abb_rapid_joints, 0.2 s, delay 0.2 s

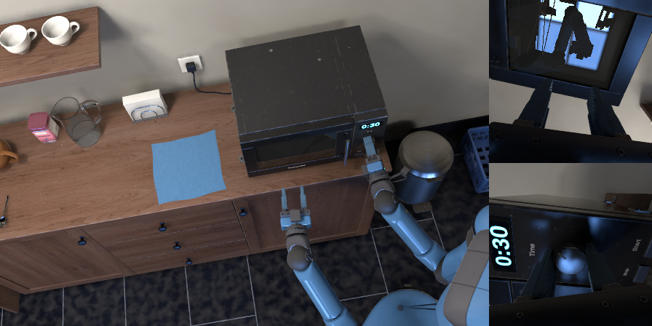R joints 5 -2 130 -55 -53 -66, 532 -403 1007, 70 -72 0, -20 -20 -96, 41. L joints -18 21 106 47 -47 -36, 638 -97 1038, 63 -77 0, 77 63 0, 49. Torso joints 543. Camera 230 422 2613, 34 -29 -89, -80 -59 -11
T_ROB_R: MoveAbsJ [5.4,-2.2,129.6,-54.5,-52.5,-66.4], vmax, fine, tool0;
T_ROB_R: g_MoveTo 40.8;
T_ROB_L: MoveAbsJ [-18.5,20.6,105.5,47.1,-46.8,-36.3], vmax, fine, tool0;
T_ROB_L: g_MoveTo 49.0;
Set_torso [542.8];

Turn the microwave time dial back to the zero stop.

T_ROB_R: MoveAbsJ [5.1,-2.1,129.4,-54.6,-52.7,-99.2], vmax, fine, tool0;
T_ROB_R: g_MoveTo 38.2;
T_ROB_L: MoveAbsJ [-18.5,20.6,105.4,47.2,-46.8,-36.4], vmax, fine, tool0;
